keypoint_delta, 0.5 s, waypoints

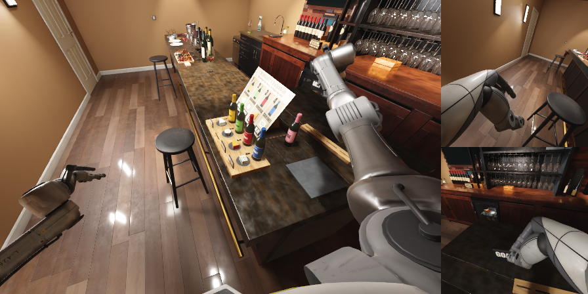R 526 352 843, -18 84 51, 95 1 32, 0, tips 17 40 135, 18 55 135, 7 49 67, -11 46 60. L -513 546 416, 30 70 64, 90 1 -44, 29, tips 13 -19 134, 17 -83 136, 7 -47 80, -11 -44 72. Base. Head -18 44. Camera 633, 0 69 72, 100 0 0

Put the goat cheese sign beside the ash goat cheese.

R410440521500500497500500499t504515495i501493497m500500500r500500500 L499500500505500497497500501t500500500i500500500m500500500r500500500 B500499501
